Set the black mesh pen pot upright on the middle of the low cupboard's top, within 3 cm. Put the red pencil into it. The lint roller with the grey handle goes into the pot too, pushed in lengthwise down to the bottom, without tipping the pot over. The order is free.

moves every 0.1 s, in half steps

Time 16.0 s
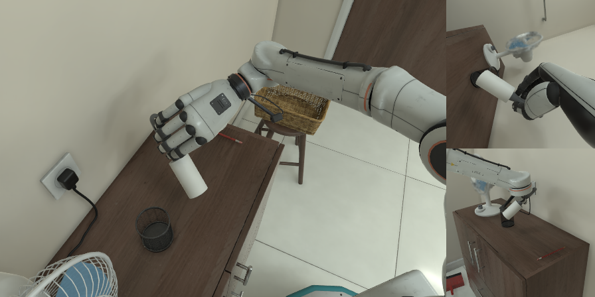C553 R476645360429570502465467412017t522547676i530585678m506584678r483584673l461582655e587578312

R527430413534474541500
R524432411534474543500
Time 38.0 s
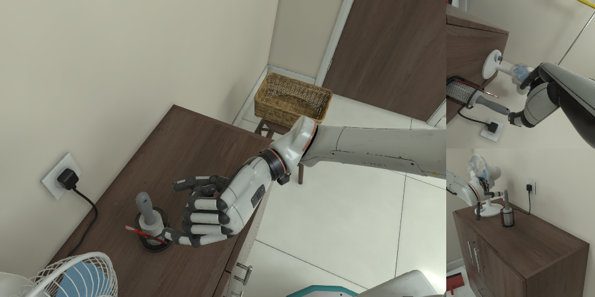C553 R482641318404525509491500400052t522516677i521617678m509562606r486557594l469555584e605563283

done
